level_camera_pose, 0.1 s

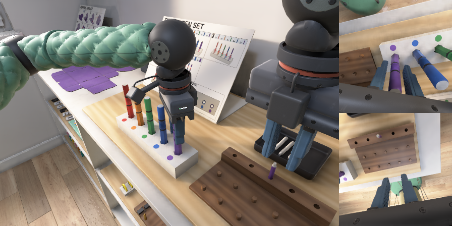R 144 224 211, 0 100 0, 65 0 -76, 24. L -3 321 382, 0 100 0, -26 0 97, 32. Camera 435, -4 56 83, 100 6 0
R536556303500600500565500424024 L499580345500600500474500597032

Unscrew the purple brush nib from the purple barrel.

L499580346500600500474500597013
